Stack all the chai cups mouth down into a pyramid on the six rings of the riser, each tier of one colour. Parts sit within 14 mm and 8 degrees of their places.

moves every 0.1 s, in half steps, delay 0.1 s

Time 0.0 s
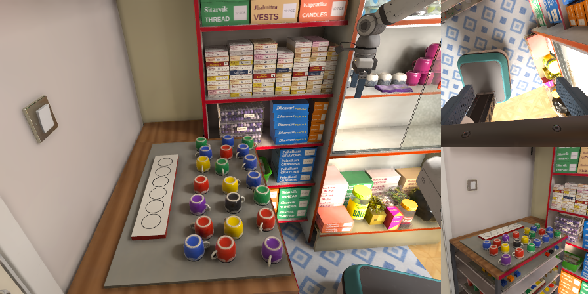C532 R624584484500600500529500596110e664482412

hold
B502500500
B508500501
B516500502
B523500504
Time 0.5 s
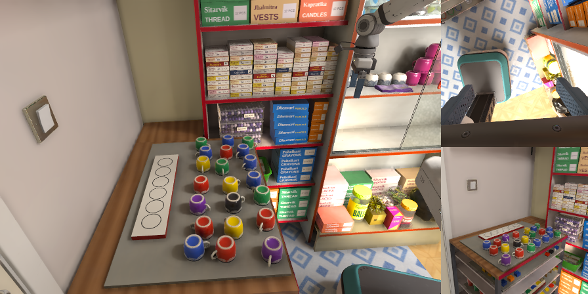C532 R622584485500600500529500596110e661482413

B531500506
B538500509
B544501511
B548501513
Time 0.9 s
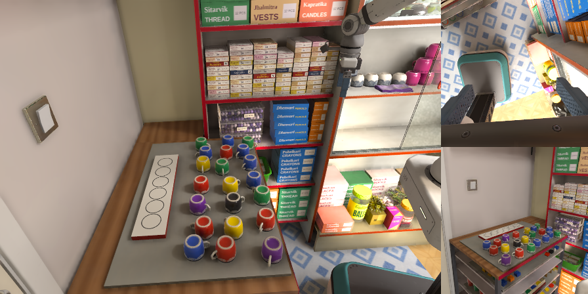C532 R610584488500600500528500596110e651482416

B552501513
B554501513
B555501513
B554501513
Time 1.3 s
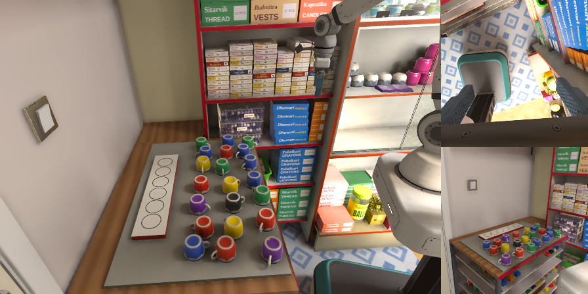C532 R584584492500600500526500597110e626482422

B552502512
B549502511
B544502509
B539502506
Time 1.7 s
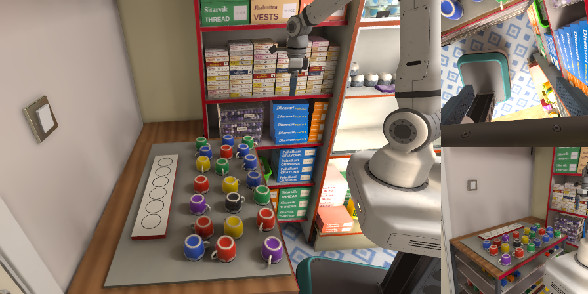C532 R562584495500600500523500597110e606482426

B532502503
B525503500
B516503498
B508503497
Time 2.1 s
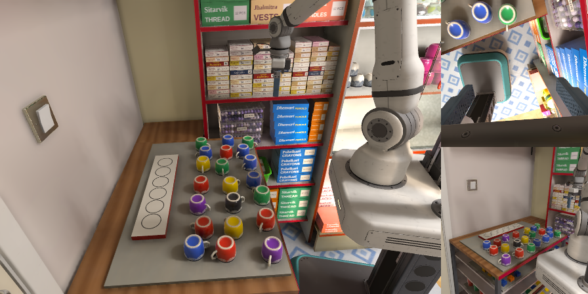C532 R551584496500600500521500598110e597482428

hold
hold
hold
R488518496500496500460 B500500500
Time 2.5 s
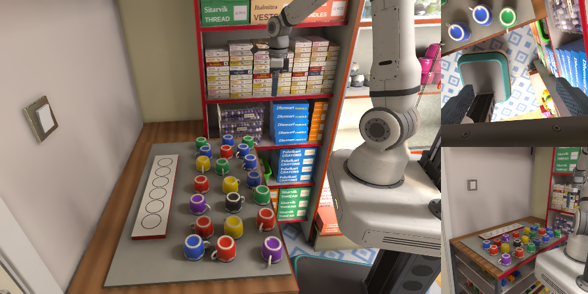C532 R550584497500600500521500598110e595482428

R477538489500490500460
R463560483500486500460
R456570481500484500460
R449580479500480500468
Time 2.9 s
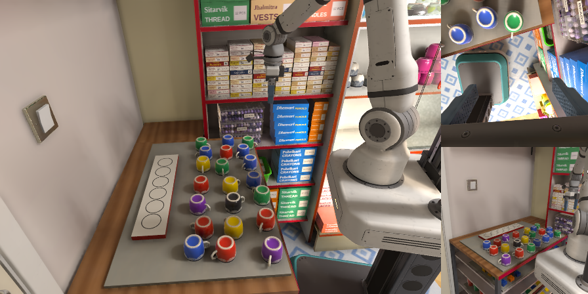C532 R545592494500600500514500599095e592483431

R446588476500478500500
R441594475500476500500
R441596473500476500500
R441596475500478500500
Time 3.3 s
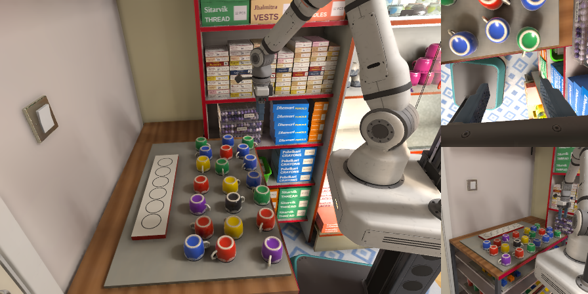C532 R532613489501600500497500600067e577490440

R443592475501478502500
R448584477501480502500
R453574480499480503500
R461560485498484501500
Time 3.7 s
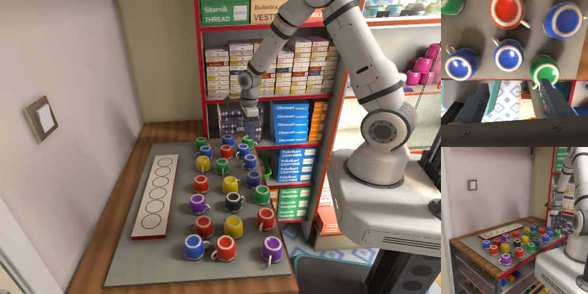C532 R523628485500600500484500599067e567497445

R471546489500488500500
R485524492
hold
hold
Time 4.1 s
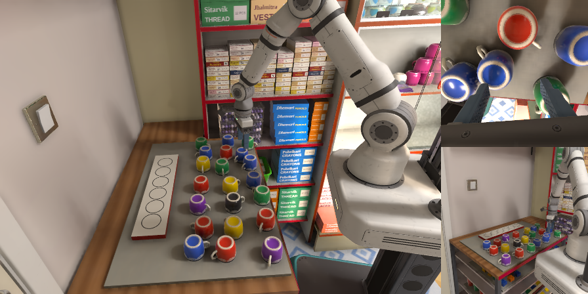C532 R517636483500600500477500597067e559503448

hold
R500500500
R495498491500504500500
R489492474501516502500
R484496463501536502500
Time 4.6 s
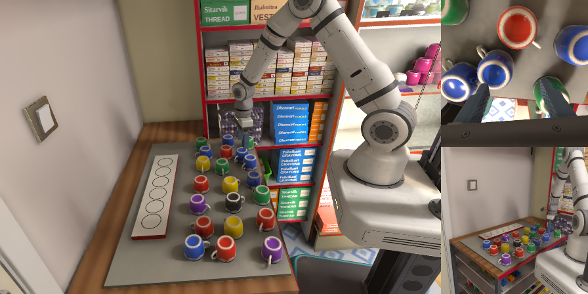C532 R517636482500600500479500598067e559502446

R482510459500558500500
R491530472498564501500
R502542487498554501500
R509540497500536500500
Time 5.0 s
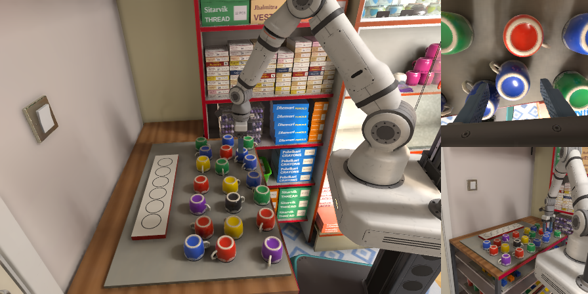C532 R514638475500600500511500599067e557503444

R507532502
R502520499500504500476
hold
hold
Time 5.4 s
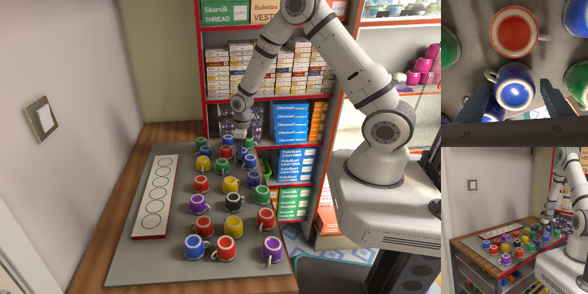C532 R515645475500600500527500596067e554507447

hold
hold
hold
hold
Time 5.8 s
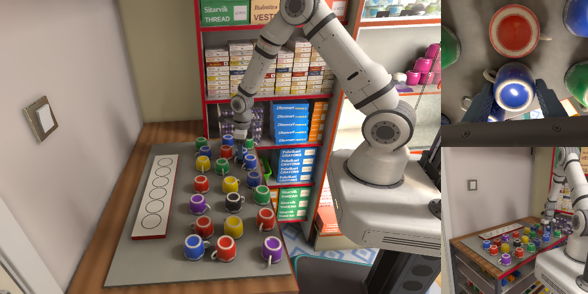C532 R516645475500600500527500596055e554507447

hold
R500478500
R500454500
R497428497500504500500
R491416490500510500500
R475414475500516500500
